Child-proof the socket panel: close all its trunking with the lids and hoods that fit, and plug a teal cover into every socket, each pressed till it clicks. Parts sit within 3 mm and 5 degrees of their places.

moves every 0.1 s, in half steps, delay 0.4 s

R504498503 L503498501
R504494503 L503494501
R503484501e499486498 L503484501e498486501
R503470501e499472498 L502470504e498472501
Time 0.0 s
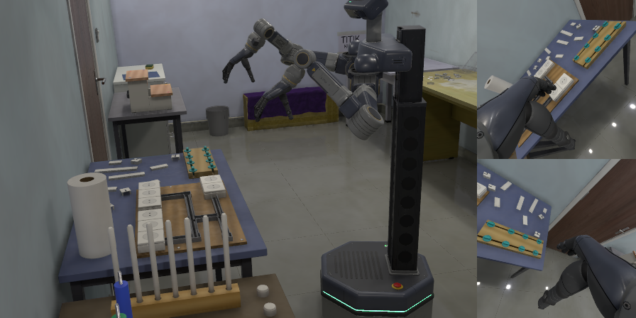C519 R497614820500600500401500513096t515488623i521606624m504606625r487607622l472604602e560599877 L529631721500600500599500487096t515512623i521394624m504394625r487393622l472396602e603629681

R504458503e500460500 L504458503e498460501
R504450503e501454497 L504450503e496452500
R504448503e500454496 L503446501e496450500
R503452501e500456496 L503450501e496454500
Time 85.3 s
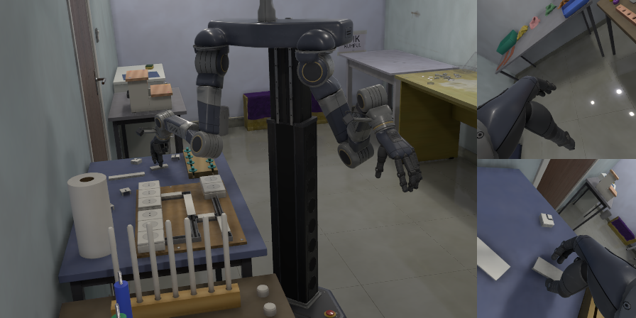C519 R407694790500600500457500590038t515520624i524573626m506573625r490540566l479539560e467650706 L601646590500600500458500591096t515512623i521394624m504394625r487393622l472396602e592649668

hold
Rt500504500i500494500m500495500
hold
Ri500494500m500495500
Rt500504500i500493500m500495500
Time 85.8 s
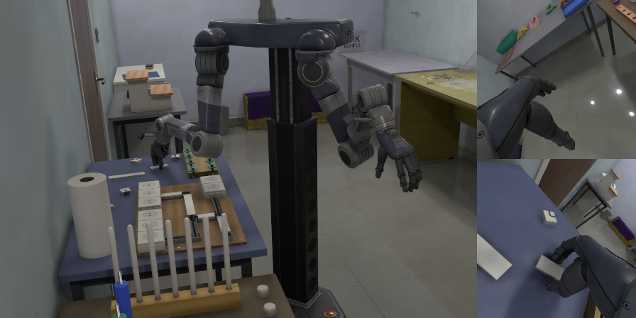C519 R407696791500600500457500590038t515521624i523573626m506573625r490540566l479539560e467650706 L601646590500600500458500591096t515512623i521394624m504394625r487393622l472396602e592649668

Rt500504500i500494500m500495500
Rt500505500i500493499m500495500
Rt500499500i500492499m500500499
Rt501507499i499495499m500497499l500500499
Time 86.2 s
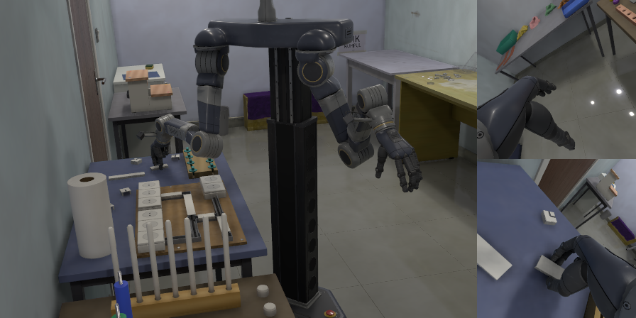C519 R407696790499600500457500590029t515524624i524568626m506567625r490540566l479539560e467650706 L601646590500600500458500591096t515512623i521394624m504394625r487393622l472396602e592649668

Rt501513497i499494498m500494498r500500497l500500497
Rt502520494i498492497m500492497
Rr500500497
Rt502520495i499490497m499492497r500500497l501501497
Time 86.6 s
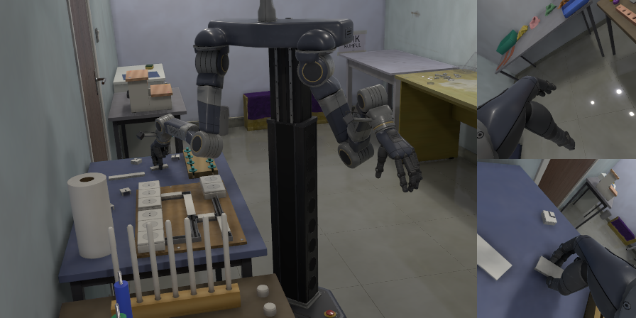C519 R407696791499600500457500590025t515524625i524564626m506565625r490540566l479539560e467650706 L601646590500600500458500591096t515512623i521394624m504394625r487393622l472396602e592649668

Rt502518495
Rr500500497
Rr500501497l500500498
R501492502
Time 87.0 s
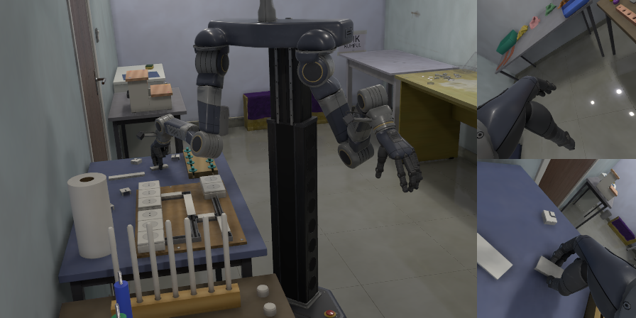C519 R407696790500600500457500590023t515526624i524563625m507564625r490540562l479539556e467650706 L601646590500600500458500591096t515512623i521394624m504394625r487393622l472396602e592649668

R501472502r500501497l500500498
R497446495500496500500
R496424482500490500500
R491428458500480500500r499501499l500501499e513500494
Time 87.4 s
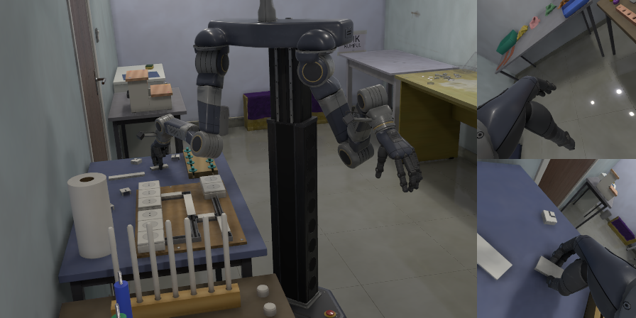C519 R407695790500600500457500590023t515526624i524563626m506564625r490541559l479540553e467650706 L601646590500600500458500591096t515512623i521394624m504394625r487393622l472396602e592649668

R484448428498468501500
R478472406498458501500
R478490400500454500500r500502499l500501499
R477498398500454500500
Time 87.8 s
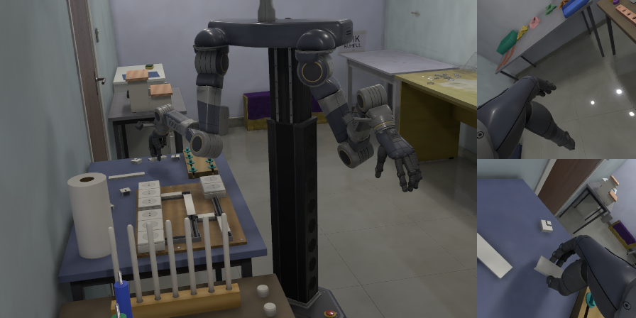C519 R406681786500600500450500587023t515526624i524563626m506564625r490541557l479540552e468650706 L601645590500600500458500591096t515512623i521394624m504394625r487393622l472396602e592649668

R477500398499454498500
R481502398499454498500
R486500399498454501500
R492500398498454501500e551490496
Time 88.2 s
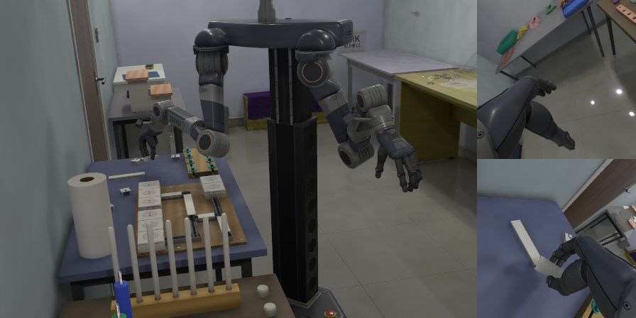C519 R401677764499600500424499565023t515526624i524563626m506564625r490543556l478542551e476645696 L601646590500600500458500591096t515512623i521394624m504394625r487393622l472396602e592649668

R501500398498454501500
R508500399500454500500
R514500397499454498500
R518500397497454499500
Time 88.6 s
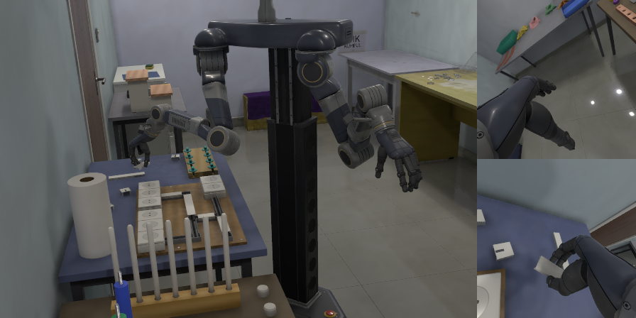C519 R397677744500600500408500539023t515526624i524563626m506564625r490543556l478542551e483643693 L601646590500600500458500591096t515512623i521394624m504394625r487393622l472396602e592649668

R523500399498454501500
R529500401500454500500
R532500403499454498500
R535500404497454499500
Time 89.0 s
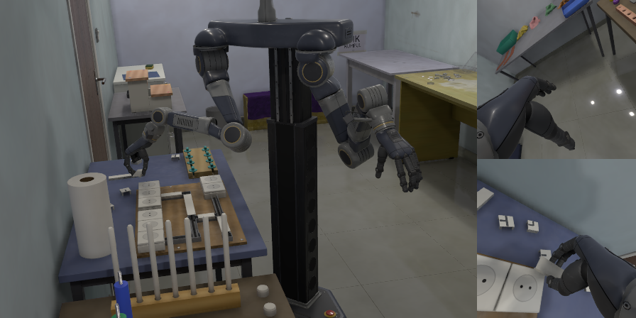C519 R400677718500600500400500500023t515526624i524563626m506564625r490543556l478542551e496640694 L601646590500600500458500591096t515512623i521394624m504394625r487393622l472396602e592649668

R537500403498454501500
R542500405500454500500
R545500406499454498500
R545500406497454499500
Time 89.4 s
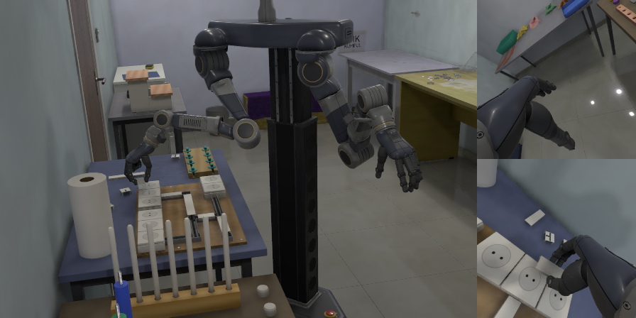C519 R405677698500600500405500470023t515526624i524563626m506564625r490543556l478542551e503638696 L601646590500600500458500591096t515512623i521394624m504394625r487393622l472396602e592649668

R545500408497454499500
R546500410500454500500
R547500412500454500500
R549500411497454499500
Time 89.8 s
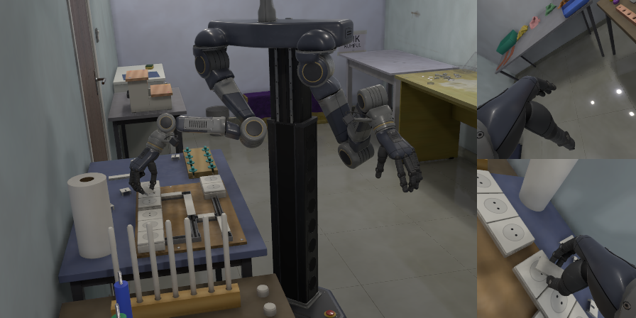C519 R415678676500600500421500439023t515526624i524563626m506564625r490543556l478542551e508639700 L601646590500600500458500591096t515512623i521394624m504394625r487393622l472396602e592649668

R550498408497454499500
R550498408498454501500
R548500409500454500500e481490469
R548500409499454498500e481482458
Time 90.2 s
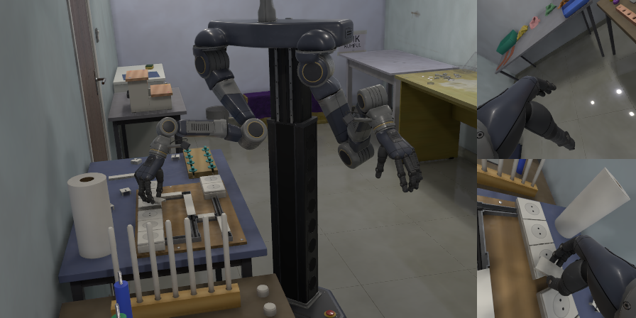C519 R426678653500600500451500413023t515526624i524563626m506564625r490543556l478542551e506641703 L601646590500600500458500591096t515512623i521394624m504394625r487393622l472396602e592649668

R548498409497454499500e479480455
R548502414497456499500e478480457
R544510420498460501500e477480460
R534520440498470501500
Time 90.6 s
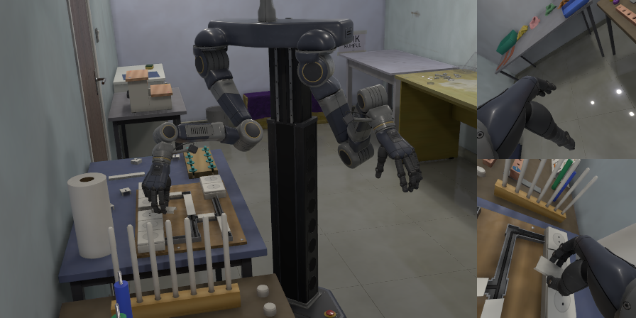C519 R436678635500600501480501402023t515526624i524563626m506564625r490543556l478542551e503641700 L601646590500600500458500591096t515512623i521394624m504394625r487393622l472396602e592649668

R517530470497484499500
R506526493t503519495i498490497m500491496
R499512503
R499500503500500500500
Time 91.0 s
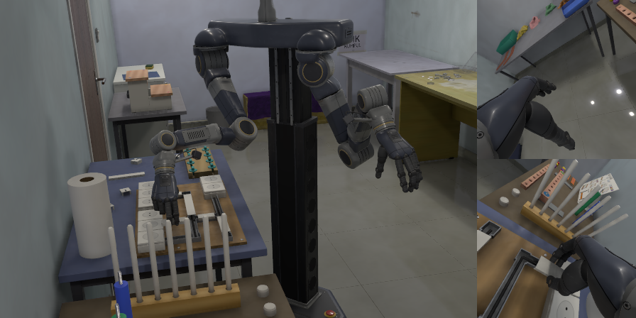C519 R446680616500600501512501401023t515526624i524563626m506564625r490543556l478542551e498636690 L601646590500600500458500591096t515512623i521394624m504394625r487393622l472396602e592649668

hold
hold
hold
hold
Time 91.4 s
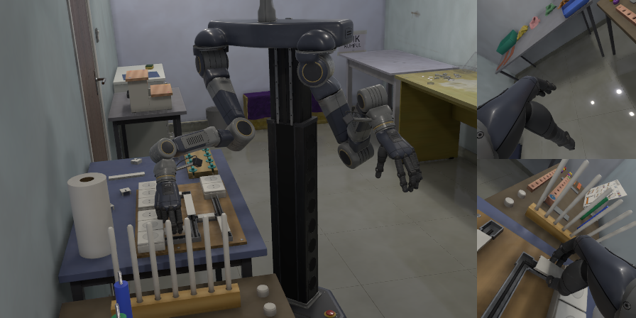C519 R447684613501600500517500401023t516526624i524563626m506563625r490543556l478542551e496636689 L601645590500600500458500591096t515512623i521394624m504394625r487393622l472396602e592649668

R498498505
hold
hold
hold
R501506502498498501500
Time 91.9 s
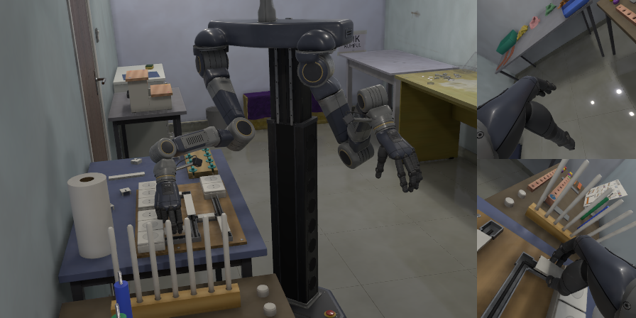C519 R447684613501600501517500401023t516526624i524563626m506563625r490543556l478542551e496636689 L601646590500600500458500591096t515512623i521394624m504394625r487393622l472396602e592649668

R501512502498496501500
R501518502
R499520503
R499518503
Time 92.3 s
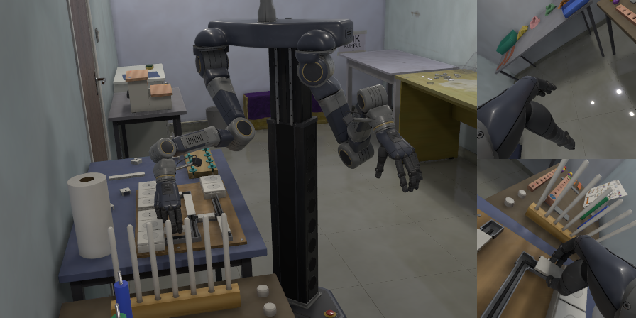C519 R447684613500600500517500401023t516526624i524563626m506563625r490543556l478542551e496636689 L601646590500600500458500591096t515512623i521394624m504394625r487393622l472396602e592649668

R499514503
R499514503
R499512503t501519495
R499506503
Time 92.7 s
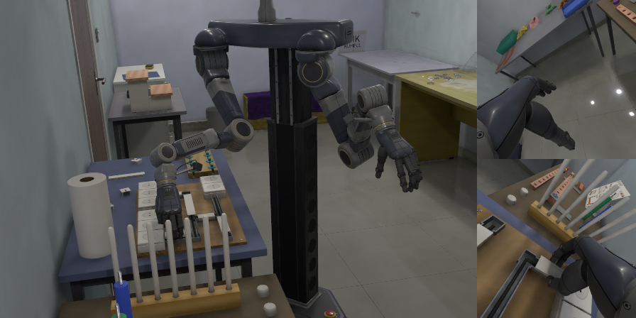C519 R447689613500600500518500402023t516526624i524563626m506563625r490543556l478542551e495637690 L601646590500600500458500591096t515512623i521394624m504394625r487393622l472396602e592649668

hold
hold
R499502503t501509498i499495499m500496499
R499504503t501500500i500499500m500499500
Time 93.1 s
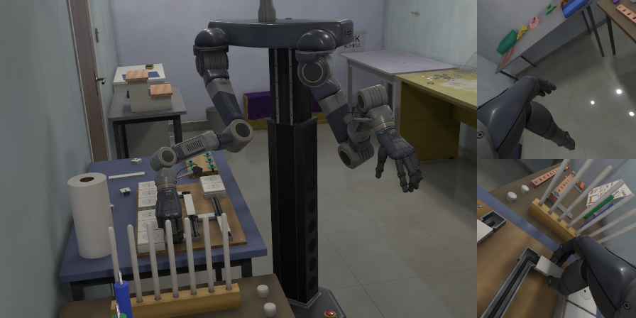C519 R447691613500600500518500402023t515526624i524564626m506564625r490543556l478542551e494638691 L601646590500600500458500591096t515512623i521394624m504394625r487393622l472396602e592649668

R500502504t500499500i500502500m500502500
Rt500498500i500503500m500503500
R500500504t500497500i500504500m500504500
R501496502t500496500i500504500m500504500
R501488502t500498500i500504500r500499501l500500501
R501480502i500503500m500503500r500498504l500498504e506492493
R499482503t500501500r500499503l500499503e506492493
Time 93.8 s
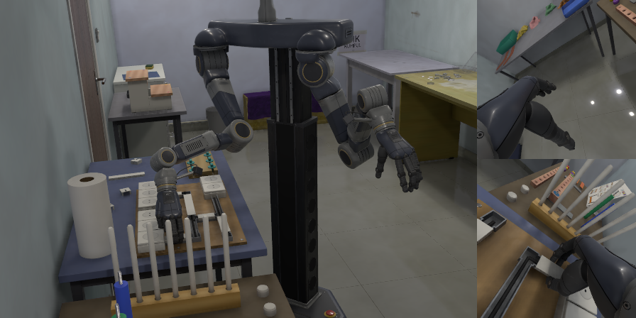C519 R447691613500600500518500402029t515523624i524567626m507567625r490543556l478542551e494638691 L601646590500600500458500591096t515512623i521394624m504394625r487393622l472396602e592649668

R498486505r500498506l501499504e503496496
R497490517r500499504
R495492531r500500504l501498504
R493500532r500501503
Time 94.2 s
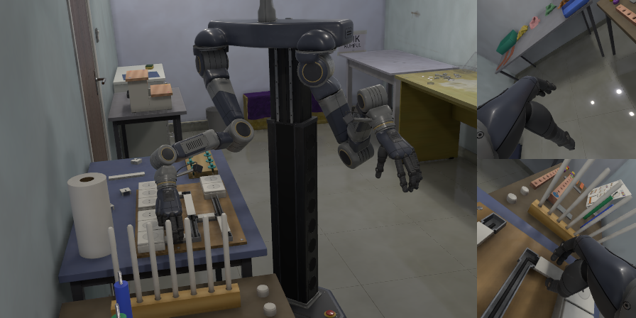C519 R447688613500600500518500402035t515521624i524571626m507571625r490542559l478540554e495637690 L601646590500600500458500591096t515512623i521394624m504394625r487393622l472396602e592649668

R494506525r500500502l501499503
R498514514r500500502
R501522506r500499501l500500501
R500526504r500499501
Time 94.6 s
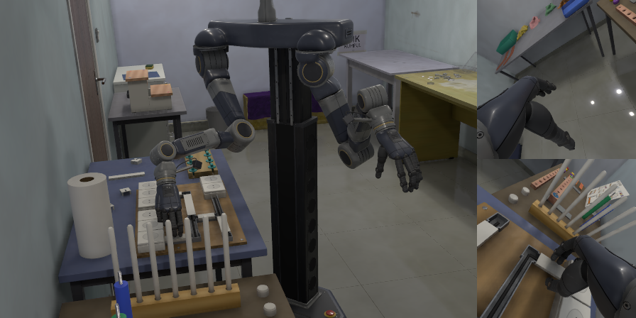C519 R446687618500600500518500402034t515522624i524571626m507571625r490541564l479539558e496639692 L601646590500600500458500591096t515512623i521394624m504394625r487393622l472396602e592649668

R499534507i500502500
R499538507
R497540508i500504501m500502501
Ri500505502m500503502
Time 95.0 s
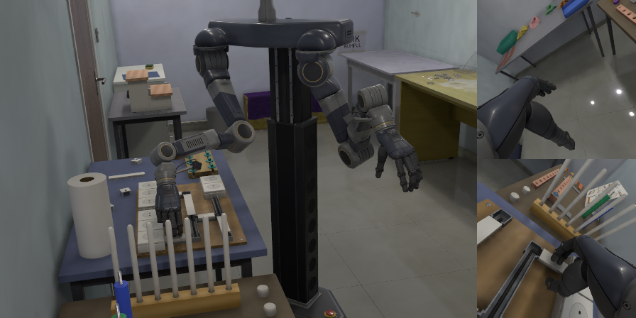C519 R446689619500600498518498402033t515522624i524569625m507570624r490540565l479539559e496640694 L601645590500600500458500591096t515512623i521394624m504394625r487393622l472396602e592649668

Ri500507503m500505503
hold
Ri500508503m500506503
R496536511t500499500i501511503m500508503
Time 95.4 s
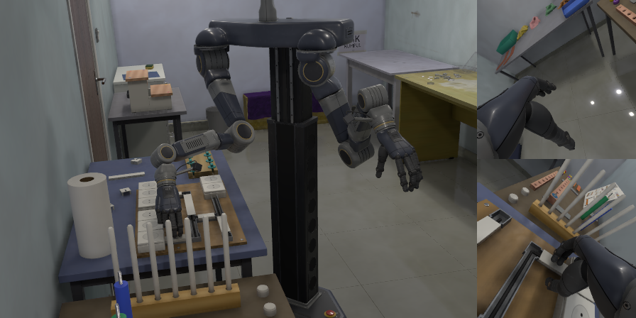C519 R446689618501600496518496402031t515522624i523567623m506568623r490540566l478539559e495640694 L601646590500600500458500591096t515512623i521394624m504394625r487393622l472396602e592649668

R498526510i501512503m500509504
R498514510i501512503m500509504e505496497
R498502505i501512502m500508503
R499488503
R498470501
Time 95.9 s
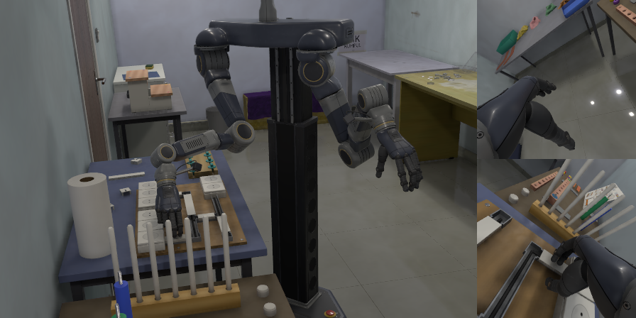C519 R446689619501600496518496402033t515522624i523569624m506570624r490540566l478539559e495640694 L601645590500600500458500591096t515512623i521394624m504394625r487393622l472396602e592649668

R494454507i500496499m500500499
R476452533i499493499m500496498
R453460560500502500500i499493499m500495498e488502497
R434478575e478506499
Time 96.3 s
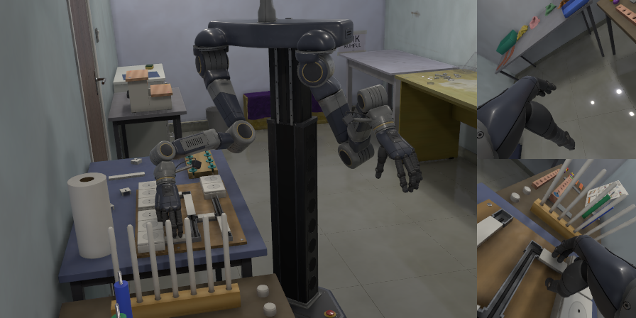C519 R446686619500600500518499402043t515521624i524581627m506578627r490540566l478539559e496639693 L601646589500600500458500591096t515512623i521394624m504394625r487393622l472396602e592649668

R427492580500502500500i500498500e469510499
R426498583500502500500e463512502
R426500583500504500500e457510498
R424500578e448504493
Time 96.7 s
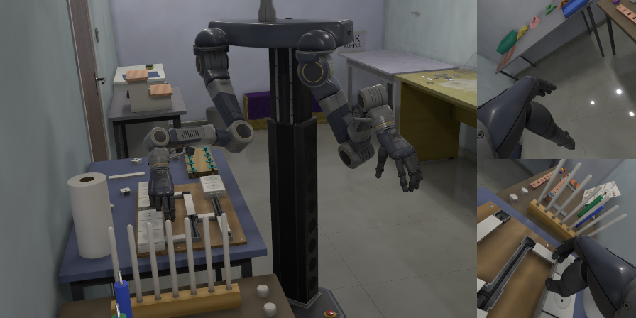C519 R437678630500600499517499402038t515521624i523574626m506574625r490540566l478539559e494640692 L601645590500600500458500591096t515512623i521394624m504394625r487393622l472396602e592649668

R419500573e439500489
R414500567502502499500e429494485
R408502558e421488482
R403500547500504500500e414480481
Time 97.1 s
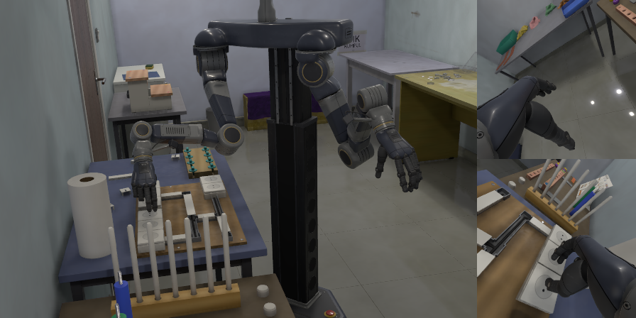C519 R420678648500600499515499401037t515521624i524573626m506573625r490540566l478539559e484642692 L601646590500600500458500591096t515512623i521394624m504394625r487393622l472396602e592649668

R398498537e406474484
R395500527e403468490
R394502519501502502500e402464497
R399508514501504502500e409464507
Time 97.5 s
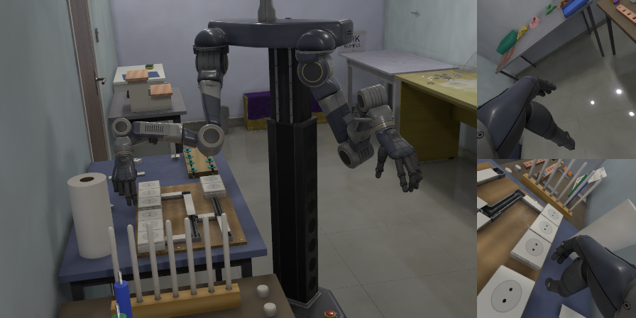C519 R401678660500600499514499401037t515521624i524573626m506573625r490540566l478539559e467639689 L601646590500600500458500591096t515512623i521394624m504394625r487393622l472396602e592649668

R411516513e419468516
R447526509
R480530505498502501500
R498520501
